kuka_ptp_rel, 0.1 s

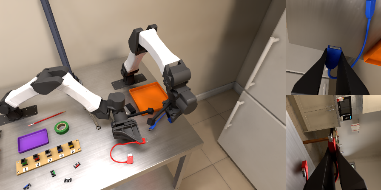R joints 60 57 83 -47 155 93, 491 177 906, 100 -9 -3, 3 2 100, 8. L joints -4 30 70 81 107 92, 457 334 920, -4 29 -96, -99 -10 1, 21. Camera 871 10 1601, -63 29 -72, 42 91 0

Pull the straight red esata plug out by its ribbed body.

R: PTP_REL {A1 0.00, A2 0.00, A3 0.00, A4 0.00, A5 0.05, A6 0.00}
R: GRIP(3.8)
L: PTP_REL {A1 0.00, A2 0.00, A3 0.00, A4 0.00, A5 0.20, A6 -0.04}
L: GRIP(16.8)
